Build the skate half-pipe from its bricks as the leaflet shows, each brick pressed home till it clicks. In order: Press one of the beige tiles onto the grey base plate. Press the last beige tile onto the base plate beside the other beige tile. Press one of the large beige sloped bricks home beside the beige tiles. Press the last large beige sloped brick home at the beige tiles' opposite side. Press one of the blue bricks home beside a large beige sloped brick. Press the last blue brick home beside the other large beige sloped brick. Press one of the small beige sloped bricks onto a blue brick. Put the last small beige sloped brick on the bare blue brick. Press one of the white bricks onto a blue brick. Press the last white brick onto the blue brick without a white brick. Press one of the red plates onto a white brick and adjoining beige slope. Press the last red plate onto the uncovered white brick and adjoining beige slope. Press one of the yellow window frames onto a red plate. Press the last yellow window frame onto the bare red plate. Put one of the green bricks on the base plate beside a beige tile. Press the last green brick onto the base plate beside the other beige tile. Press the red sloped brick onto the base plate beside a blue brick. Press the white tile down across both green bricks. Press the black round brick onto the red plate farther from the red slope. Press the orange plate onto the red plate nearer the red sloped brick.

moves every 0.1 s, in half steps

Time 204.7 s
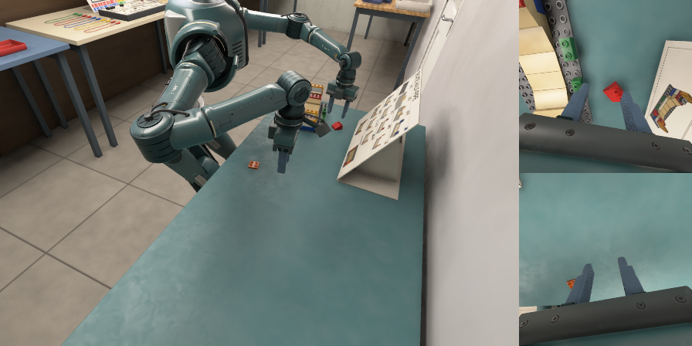C541 R521623397501600500474501404038e453584368 L585647511500600501585501447050e540581569

L503502490500462500500
L503500490500460500500
L503502490500460500500
L505502489500462500500
L505504489500462500500
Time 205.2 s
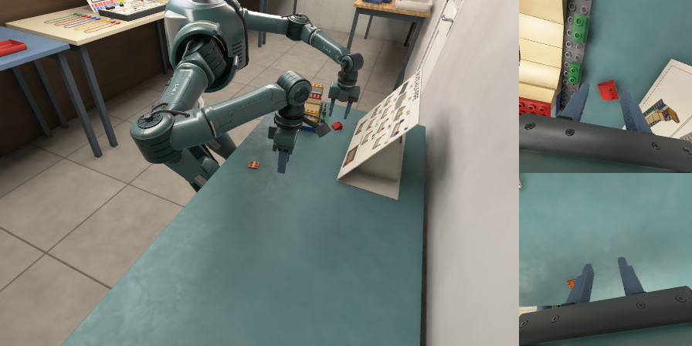C541 R521623397501600500474501404038e453584368 L586648508499600501598501480050e541581566

L503504490500462500500
L503504490500462497500
L503504490500460497500
L503504490500460500500
L504506495500462500500
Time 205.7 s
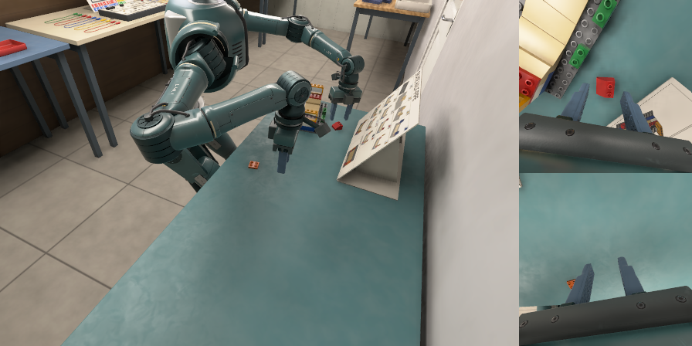C541 R521623397501600500474501404038e453584368 L587649506500600501599500517050e541582563

L502508496500464500500
L500506497500476500500
hold
hold
hold
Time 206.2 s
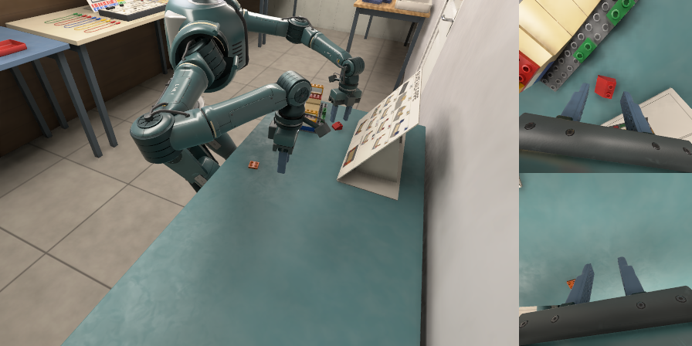C541 R521623397501600500474501404038e453584368 L587650505500600501595500530050e541583562

L500516497
L500532497500502500489
L499538498
L500530500
L500516500
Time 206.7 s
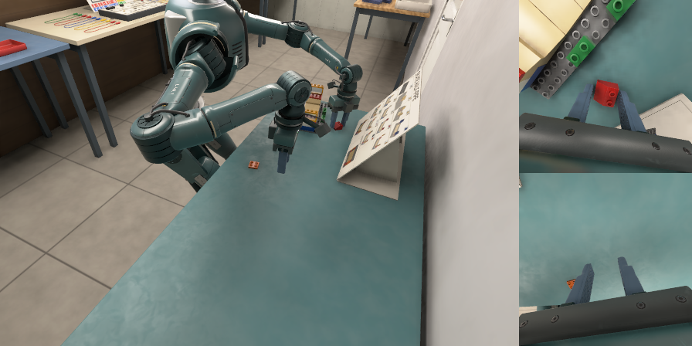C541 R521623397501600500474501404038e453584368 L587657505500600501596500529039e540586561

hold
hold
L500500500500500500484
hold
hold
hold
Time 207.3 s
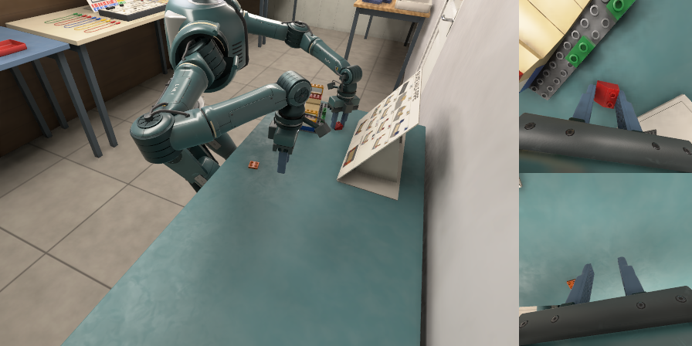C541 R521623397501600500474501404038e453584368 L587657505500600501596500529031e540587561

hold
hold
L501480502500508500500
L502462503500520500500
L504460509500530500500
L505468514500536500500
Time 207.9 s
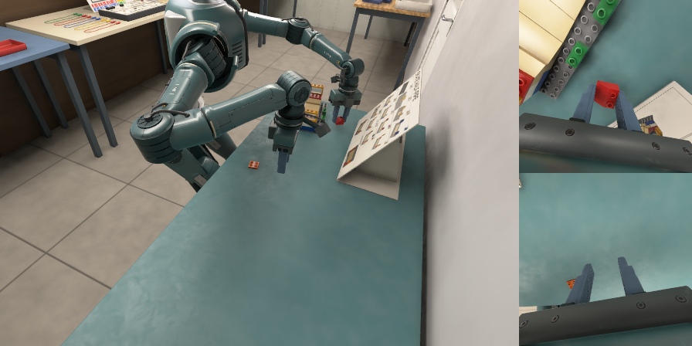C541 R521623397501600500474501404038e453584368 L587651506500600501599499517031e541583562

L508474519500538500500
L510478520500540500500
L510482525500540500500
L509484526500540500500
L508486529500538500500
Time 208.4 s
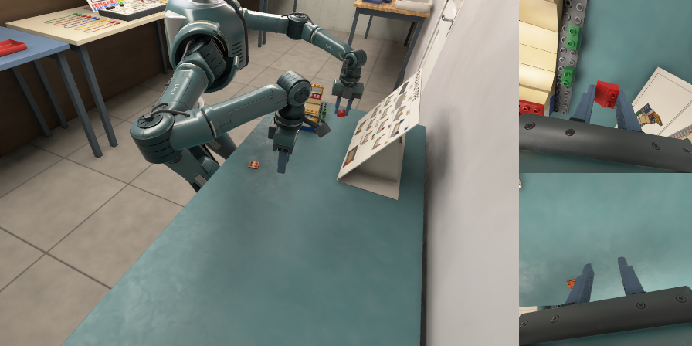C541 R521623397501600500474501404038e453584368 L590645512500600501597500477031e541580567

L508488529500538500500
L507490530500538500500
L505492531501540502500
L503494532501540502500
L502496533500538500500
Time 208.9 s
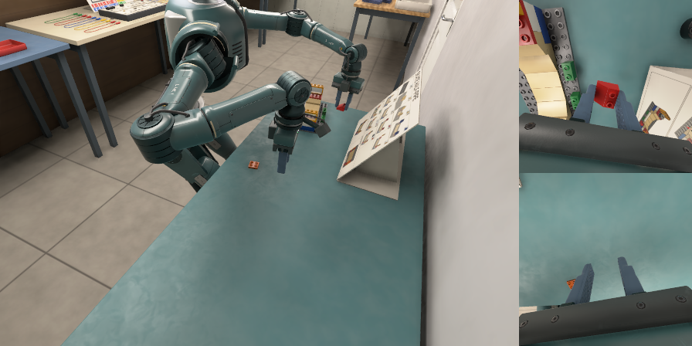C541 R521623397501600500474501404038e453584368 L591643520500600501583501444031e540579573

L498496531500538500500
L496498532500538500500
L493500532500538500500
L491502531500540500500
L489502530500540500500
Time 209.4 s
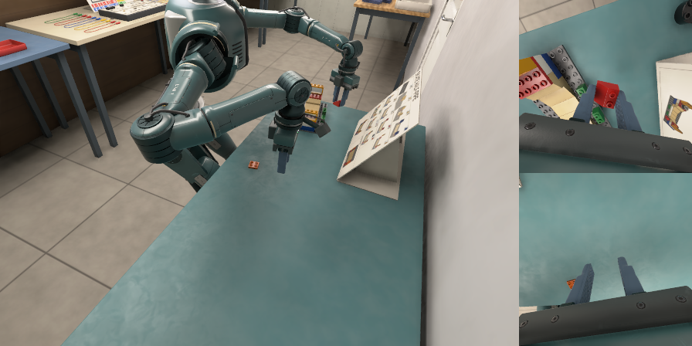C541 R521623397501600500474501404038e453584368 L589643529500600501558500418031e538578581

L489504530501538502500
L487506529501538502500
L484508529500540500500
L483508527500538500500
L480510524498538501500
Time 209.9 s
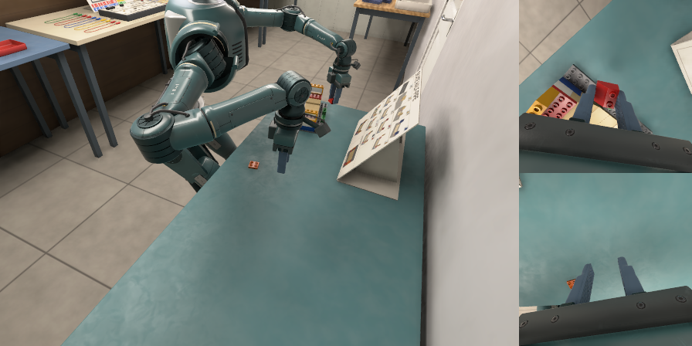C541 R521623397501600500474501404038e453584368 L586644536500600501529501404031e535579589

L481512521500538503500
L482514523500540500500
L482518520500540500500
L483522517500538500500
L487524512500538500500
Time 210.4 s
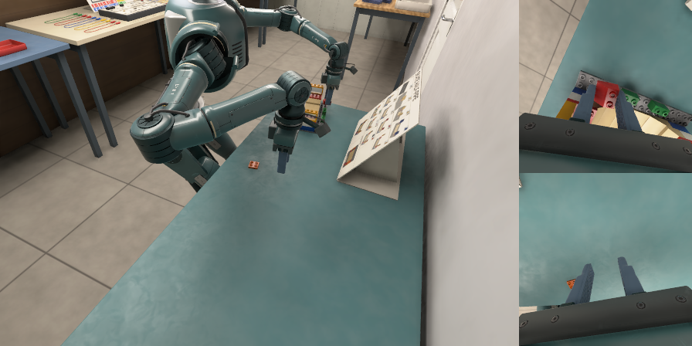C541 R521623397501600500474501404038e453584368 L580649541500600501489501401031e532580595

L490526507500536500500
L496518505500522500500
L500506503500508500500
hold
hold
L494506499
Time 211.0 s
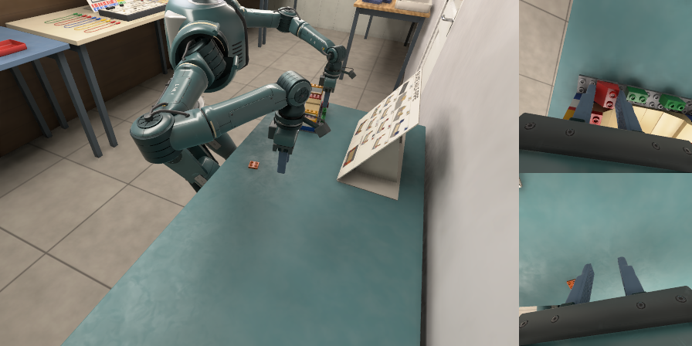C541 R521623397501600500474501404038e453584368 L579652542500600501475501403031e531582596

L490514500501500502500
L493514500
L497510500
L500512500
L500516500
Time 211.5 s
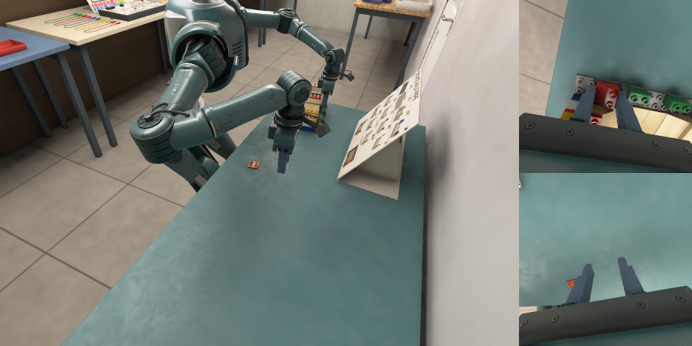C541 R521623397501600500474501404038e453584368 L578655542499600501475501403031e531583596

L500518500
L500518500
L500516500e502500496
L500514500
L500508500
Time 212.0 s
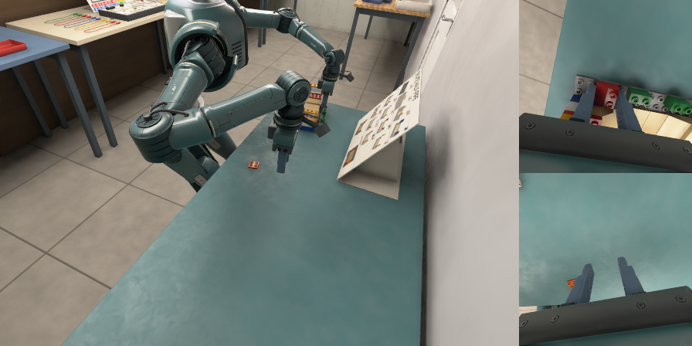C541 R521623397501600500474501404038e453584368 L578655542499600501475501403031e531583596

L500502500
L500500500
hold
hold
L500500500500500500510
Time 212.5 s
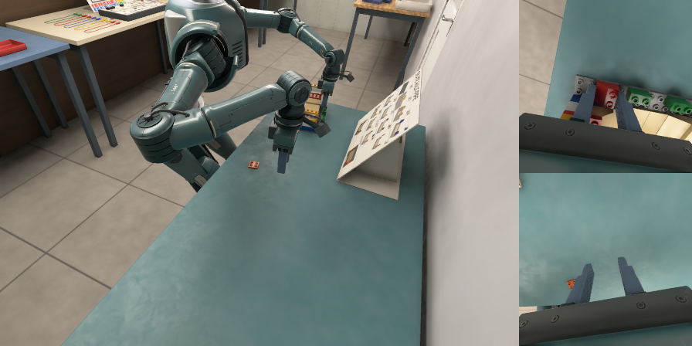C541 R521623397501600500474501404038e453584368 L578655542499600501475501403031e531583596

L500500500500500500506
hold
hold
hold
hold
L498476501
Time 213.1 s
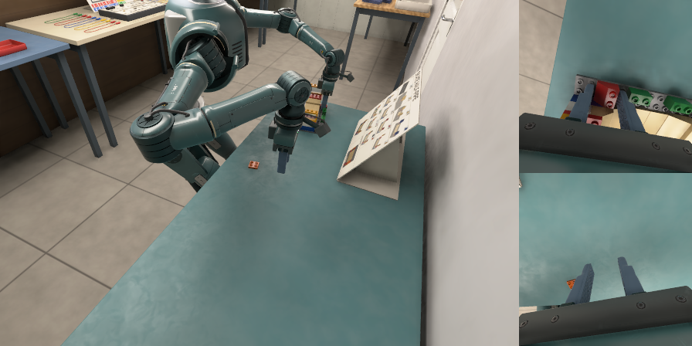C541 R521623397501600500474501404038e453584368 L578655542499600501475501403037e531583596

L498458501499500498472
L500466500
hold
L500500500
hold
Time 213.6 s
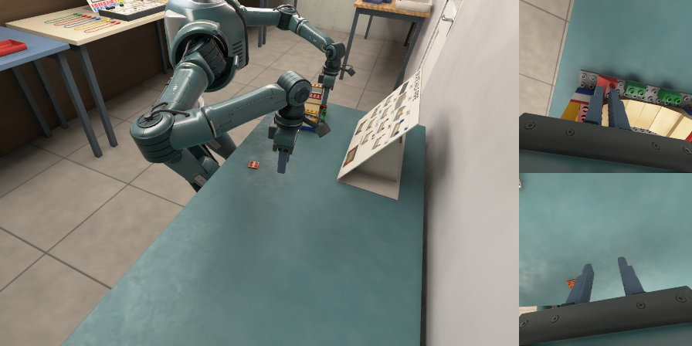C541 R521623397501600500474501404038e453584368 L578650542500600500475500403007e531580598

hold
hold
L500506500
L500514500
L500516500
L500514500
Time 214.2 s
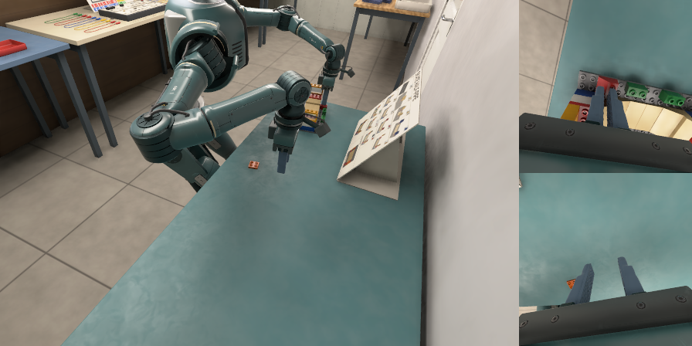C541 R521623397501600500474501404038e453584368 L578651542500600500475500403007e531581598

hold
hold
L500506500
L500500500
L500498500
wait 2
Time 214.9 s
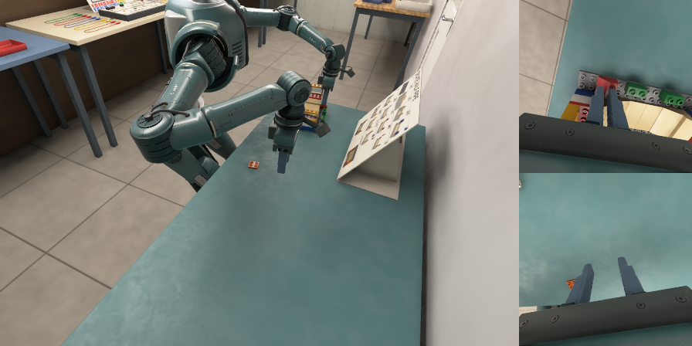C541 R521623397501600500474501404038e453584368 L578651542500600500475500403007e531581598

hold
L500462500
L500428500500500500516
L502416499
L498426504
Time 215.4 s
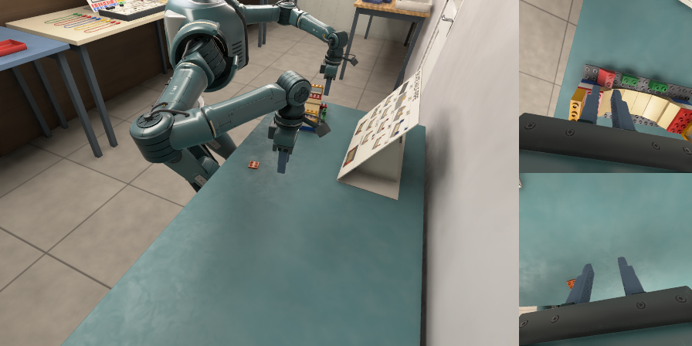C541 R521623397501600500474501404038e453584368 L578637542500600500475500403023e530576599

L491440521500498500500
L483454545500494500500
L473468569501492502500
L466478586501492502500
L462486597500490500500
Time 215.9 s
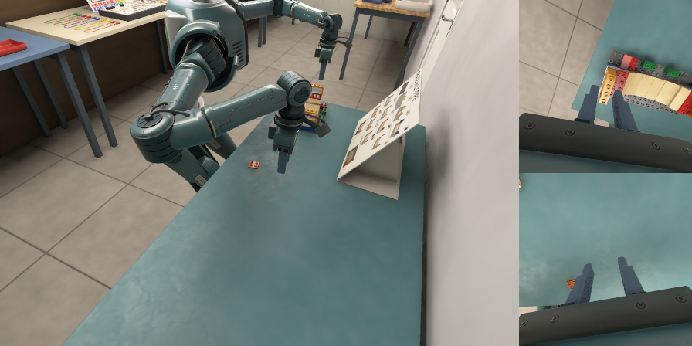C541 R521623397501600500474501404038e453584368 L572627556500600501480501402023e522571610

L459490601500490500500e430490568
L459494601501490502500
L461498600501490502500
L461502600500490500500
L459506601500490500500
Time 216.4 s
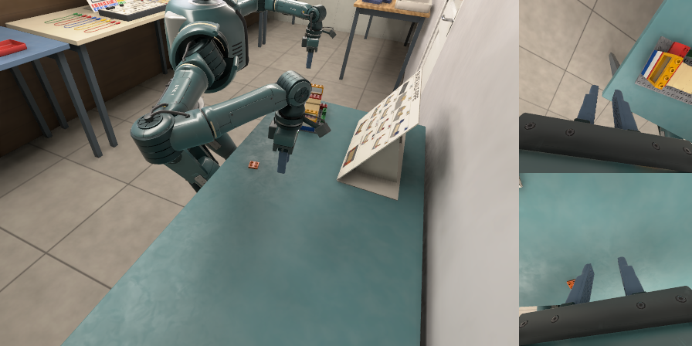C541 R521623397501600500474501404038e453585368 L560626585500600500490500400023e501571627

L459510601501490502500
L460512598501490502500
L462520597501490502500
L464526593500490500500
L471534573500490500500
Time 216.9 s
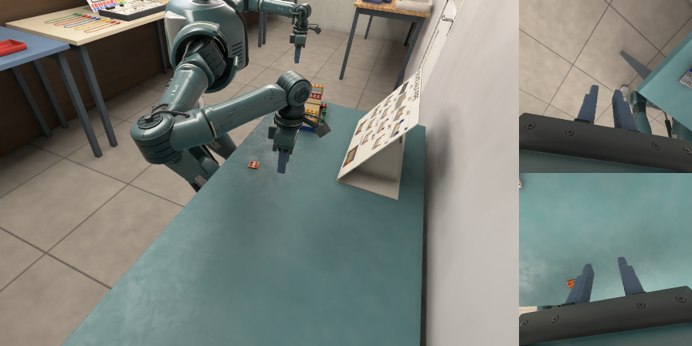C541 R521623397501600500474501404038e453585368 L549631610500600500500500400023e481574634

L481536548
L490526524501496502500
hold
hold
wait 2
B500500499
